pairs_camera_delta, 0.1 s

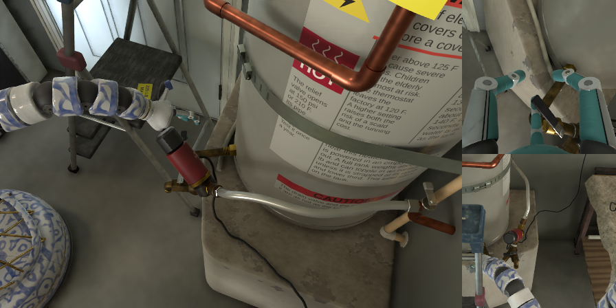R -132 -90 1038, 67 22 71, 41 69 -60, 55, tips 0 -34 146, 29 17 146, -37 13 147. Camera 952, 5 -51 -86

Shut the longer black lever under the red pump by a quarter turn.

position x=+27 y=+7 z=-4 rotation rx=-0.6 ry=+2.7 rz=+4.2 grip=-17 thumb thumb_x=+0 thumb_y=+0 thumb_z=+0 index index_x=+0 index_y=+0 index_z=+0 middle middle_x=+16 middle_y=+4 middle_z=-2
